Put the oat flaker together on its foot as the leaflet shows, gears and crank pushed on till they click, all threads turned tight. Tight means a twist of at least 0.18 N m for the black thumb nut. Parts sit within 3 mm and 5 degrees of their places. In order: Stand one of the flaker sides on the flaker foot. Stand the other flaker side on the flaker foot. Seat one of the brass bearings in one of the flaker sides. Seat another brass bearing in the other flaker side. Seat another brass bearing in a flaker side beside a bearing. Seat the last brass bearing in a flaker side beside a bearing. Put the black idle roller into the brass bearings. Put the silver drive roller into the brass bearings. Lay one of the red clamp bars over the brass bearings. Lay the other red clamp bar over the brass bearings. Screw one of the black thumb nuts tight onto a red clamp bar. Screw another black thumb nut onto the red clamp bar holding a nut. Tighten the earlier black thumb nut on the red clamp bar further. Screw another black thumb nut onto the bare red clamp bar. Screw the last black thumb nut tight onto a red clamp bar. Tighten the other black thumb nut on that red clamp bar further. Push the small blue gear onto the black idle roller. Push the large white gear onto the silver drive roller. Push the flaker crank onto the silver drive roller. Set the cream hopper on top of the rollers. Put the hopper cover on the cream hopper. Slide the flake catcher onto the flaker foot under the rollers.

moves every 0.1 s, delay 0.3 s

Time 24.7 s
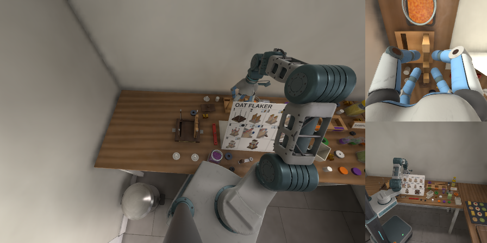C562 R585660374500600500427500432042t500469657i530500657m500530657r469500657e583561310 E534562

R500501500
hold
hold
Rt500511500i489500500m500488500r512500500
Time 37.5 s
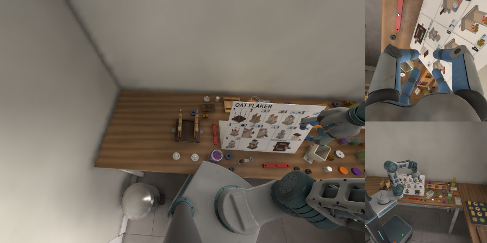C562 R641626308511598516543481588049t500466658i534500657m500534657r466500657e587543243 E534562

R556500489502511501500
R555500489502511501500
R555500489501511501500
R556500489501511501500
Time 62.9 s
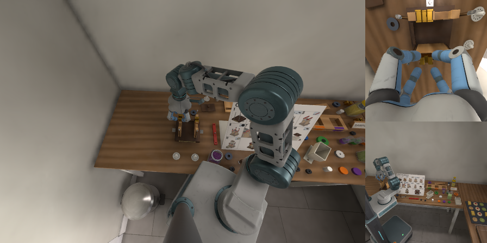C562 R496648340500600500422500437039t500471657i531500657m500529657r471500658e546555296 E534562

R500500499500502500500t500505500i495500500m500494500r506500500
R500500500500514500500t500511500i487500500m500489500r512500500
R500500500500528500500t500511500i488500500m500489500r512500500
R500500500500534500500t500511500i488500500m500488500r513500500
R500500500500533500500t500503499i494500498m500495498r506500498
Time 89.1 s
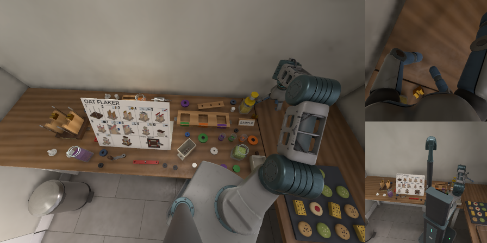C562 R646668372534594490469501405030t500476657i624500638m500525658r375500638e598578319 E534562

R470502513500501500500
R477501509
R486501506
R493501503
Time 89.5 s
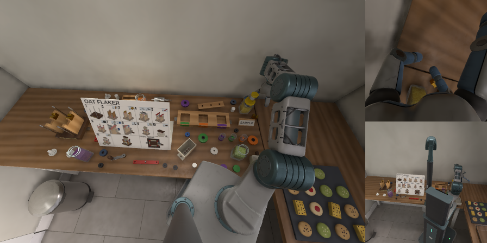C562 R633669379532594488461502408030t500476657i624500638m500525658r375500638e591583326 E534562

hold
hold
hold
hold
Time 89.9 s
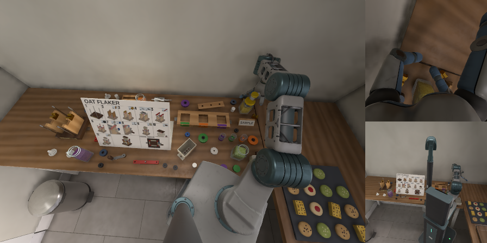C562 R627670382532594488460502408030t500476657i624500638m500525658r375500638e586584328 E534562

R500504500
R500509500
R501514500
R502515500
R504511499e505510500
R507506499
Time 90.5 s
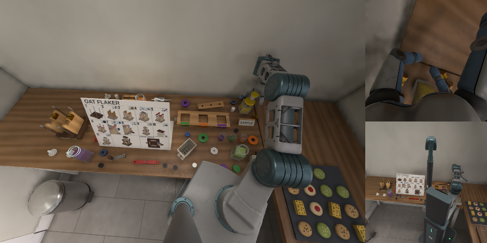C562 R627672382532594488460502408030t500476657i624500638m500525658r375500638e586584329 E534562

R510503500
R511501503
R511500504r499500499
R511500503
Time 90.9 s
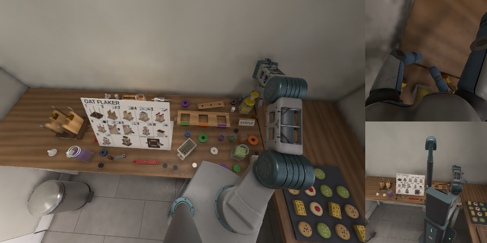C562 R629676381532594488460502408030t500476657i624500638m500525658r375500638e588588329 E534562

R511500502
R512500500r501500501
R510500500r502500502
R507500500
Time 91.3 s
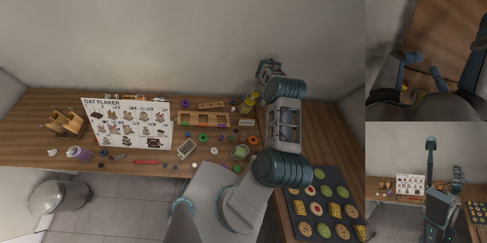C562 R634677383532594488460502408030t500476657i624500638m500525658r375500637e590590330 E534562

R503500500r501500500
Rr501500501
hold
hold
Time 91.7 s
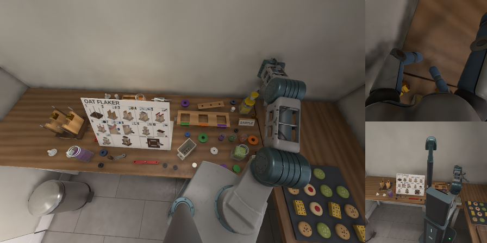C562 R638677383532594488460502408030t500476657i624500638m500525658r375500637e591592331 E534562

hold
R503500500
R507500500
R510500499
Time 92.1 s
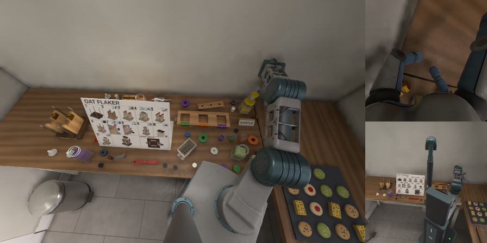C562 R638677383532594488460502408030t500476657i624500638m500525658r376500638e591592331 E534562

R510500499
R509500497
R507500495r500500499
R506500492
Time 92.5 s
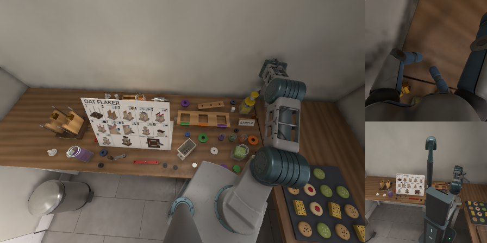C562 R641677383532594488460502408030t500476657i624500638m500525658r376500638e592593331 E534562

R504500492
R502500495r499500499
Rr503500503
Rr501500502
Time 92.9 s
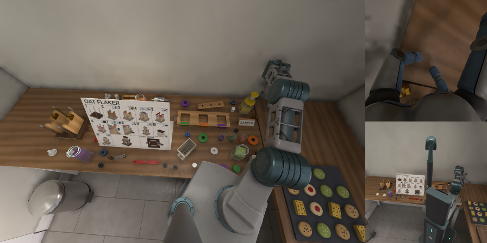C562 R644677380532594488460502408030t500476657i624500638m500525658r376500637e595592330 E534562

Rr500500501
hold
hold
R499497500
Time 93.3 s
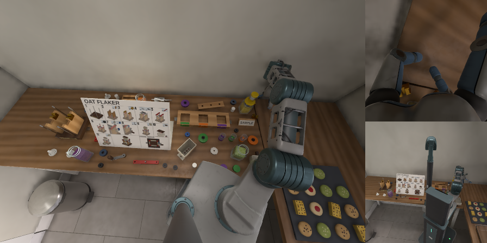C562 R644677379532594488460502408030t500476657i624500638m500525658r377500639e595591329 E534562

R498493501
R495487501
R493481500
R492476494
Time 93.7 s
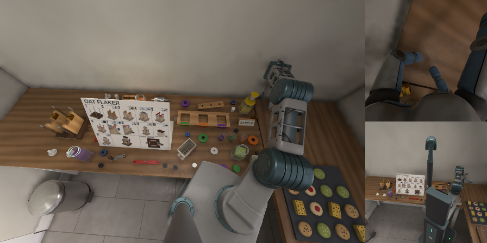C562 R644676379532594488460502408030t500476657i624500638m500525658r376500638e595591329 E534562

R491473486
R493471481
R494472480
R496478486
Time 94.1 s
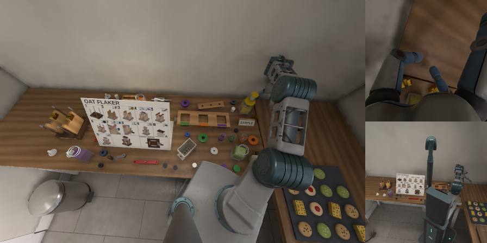C562 R642669379532594488461502408030t500476657i624500638m500525658r376500638e594585327 E534562

R498485493
R499493497
hold
R500499500
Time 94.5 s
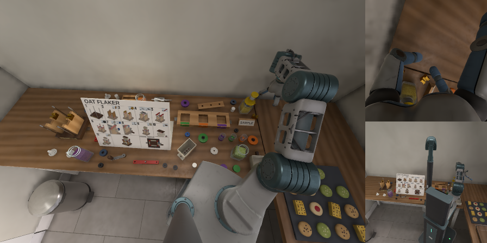C562 R639658372532594489461503408030t500476657i624500638m500525658r376500638e593574319 E534562

hold
hold
Rt500494502i498500502m500506502r502500502
Rt500475506i490500509m500525506r510500508
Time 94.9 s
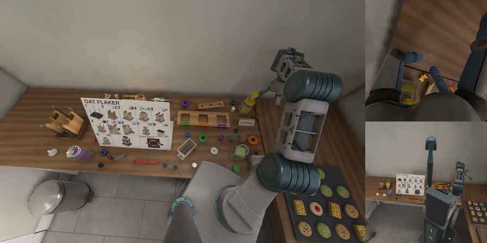C562 R639656371532594488460502408030t500476657i624500638m500525658r376500638e593573318 E534562

Rt500453505i479500515m500549505r521500515
Rt500447500i473500517m500559499r527500517
Rt500455494i478500512m500547494r522500512
Rt500475494
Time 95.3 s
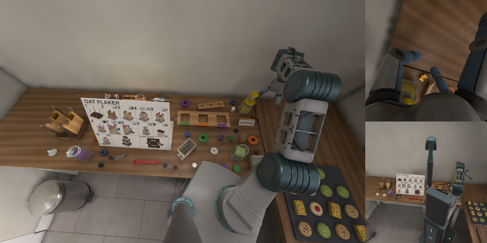C562 R639656371532594488460502408045t500467660i622500640m500531660r378500640e593573319 E534562

hold
hold
Rt500501500i496500501m500499500r503500501
Rt500512500i487500501m500488500r513500501
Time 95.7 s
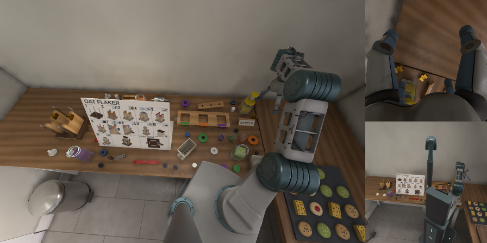C562 R639656371532594488460502408160t500409659i596500656m500589659r405500657e593573319 E534562

Ri488500500r512500500
Rt500510499i489500499m500490499r511500499
Rt500510499i490500499m500490499r510500499
Rt500511500i489500500m500489500r511500500
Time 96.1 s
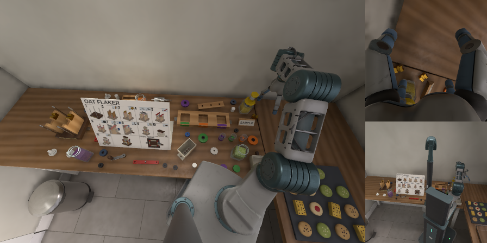C562 R639656371532594488460502408153t500414658i587500658m500586658r413500658e593573319 E534562

Rt500512500i488500500m500488500r512500500
Rt500512500i488500500m500488500r512500500
Rt500512500i488500500m500489500r511500500
Rt500512500i488500500m500488500r512500500
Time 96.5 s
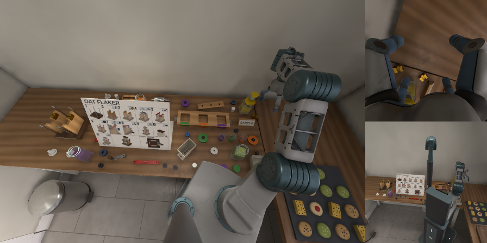C562 R639656371532594488460502408126t500428657i574500658m500573658r426500658e593573319 E534562

Rt500512500i488500500m500488500r512500500
Rt500512500i488500500m500488500r512500500
Rt500512500i488500500m500488500r512500500
Rt500512500i488500500m500488500r512500500
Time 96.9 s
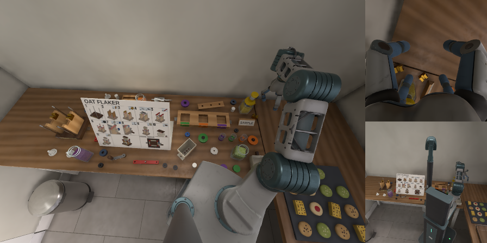C562 R639656371532594488460502408098t500443658i560500658m500560658r440500658e593573319 E534562

Rt500512500i488500500m500488500r512500500
Rt500512500i488500500m500487500r513500500
Rt500507500i487500500m500487500r513500500
Rt500505500i493500500m500494500r507500500
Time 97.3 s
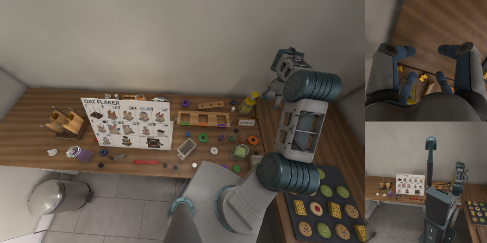C562 R639656371532594488460502408069t500458658i546500658m500546658r454500658e593573319 E534562

Rt500504500i494500500m500494500r506500500
Rt500504499i494500498m500494498r506500498
Rt500502500i498500500m500498500r502500500
Ri499500500m500499500r501500500
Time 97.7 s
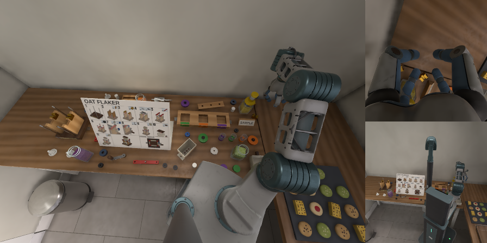C562 R639656371532594488460502408047t500468658i533500658m500534658r466500658e593573319 E534562

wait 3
R500497500
R500493500
R498489498500497501500
R495487496499493502500
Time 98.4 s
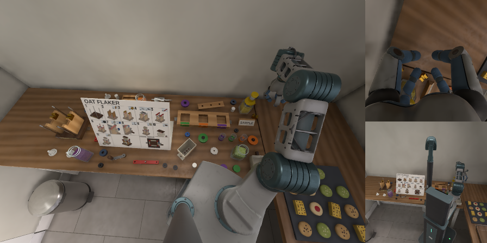C562 R639656371532594488460502408041t500470658i530500657m500530657r469500657e593573319 E534562

R491489493499489504500
R486494492499485505500
R485498490499483506500
R485499489499482506500
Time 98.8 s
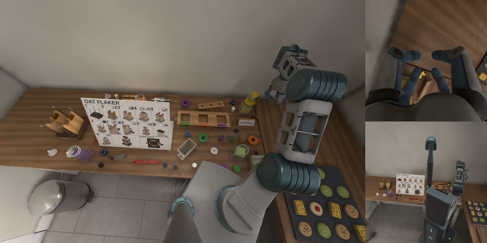C562 R637651370531595490467501406041t500470658i530500657m500530657r469500657e592570317 E534562

R485500490499481506500
R484500490499481507500
R485500491498481507500
R487501493498481506500
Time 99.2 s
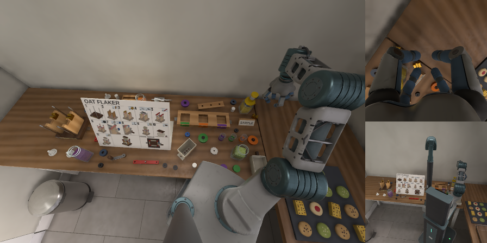C562 R631650366525597496492497400041t500470658i530500657m500530657r469500657e593564307 E534562

R490504498500481505500
R493506504502481505500
R496509509502481504500e509506497
R499511513502481503500
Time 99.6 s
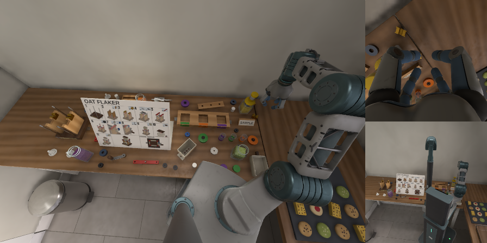C562 R624651363518598499521496402041t500470658i530500657m500530657r469500657e595559300 E534562

R499511514503481503500
R499511515504481503500
R500511514503481503500
R500511514503481503500
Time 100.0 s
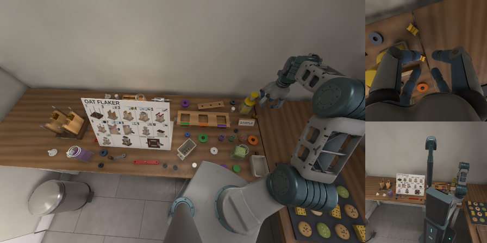C562 R622655367512599506548500412041t500470658i530500657m500530657r469500657e597561299 E534562

R499512515503481503500
R500511515504481503500
R500511515503481503500
R500512514503481502500
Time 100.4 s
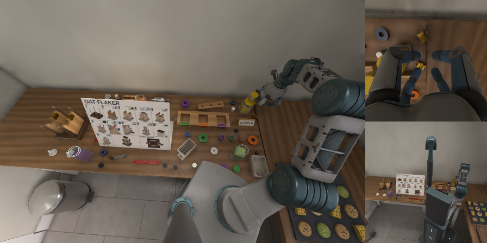C562 R622660373505599513571506429041t500470658i530500657m500530657r469500657e601565301 E534562

R499512515503481502500
R499512514503481503500
R500514513503483503500
R500518511503486502500
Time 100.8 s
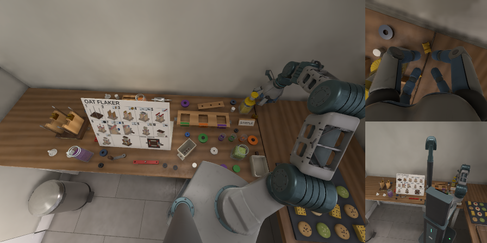C562 R622665380497598517587511452041t500470658i530500657m500530657r469500657e605570305 E534562

R500519507502491501500
R500517503501496501500
R499510501
R500504500
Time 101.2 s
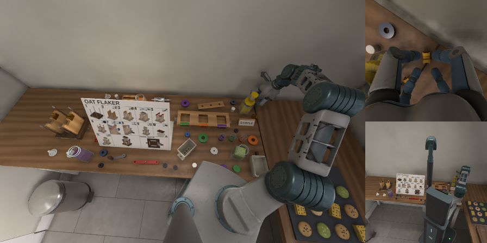C562 R621672385489598519595515474041t500470658i530500657m500530657r469500657e608577310 E534562

R500501500500500500500
hold
hold
R500502499
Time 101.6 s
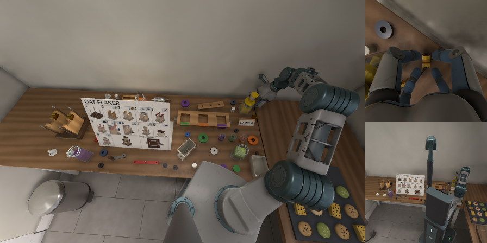C562 R621675386488597519596516476041t500470658i530500657m500530657r469500657e609580312 E534562

R500506499
R500512499500499500500
R500517499
R501515500
R500511500e501508499
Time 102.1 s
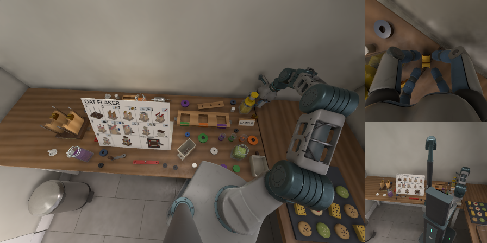C562 R621676386488597519596516476041t500470658i530500657m500530657r469500657e609581312 E534562

R500506500
hold
hold
Rt500505500i492500500m500492500r508500500
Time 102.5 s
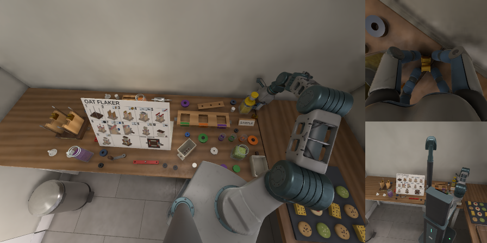C562 R621682385488597519596516477041t500470658i530500657m500530657r469500657e610584313 E534562

Ri490500500m500490500r510500500
Rt500505500i495500500m500496500r505500500
Rt500502499i498500499m500498499r502500499
Rt500511495i485500493m500486493r515500493
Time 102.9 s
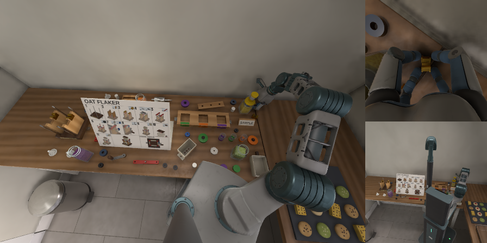C562 R621683385488597519596516477035t500473658i527500658m500527657r473500657e610585313 E534562

Rt500518490i473500485m500474485r526500485
Rt500521489i468500481m500468481r532500481
Ri470500482
Rm500470482r530500482
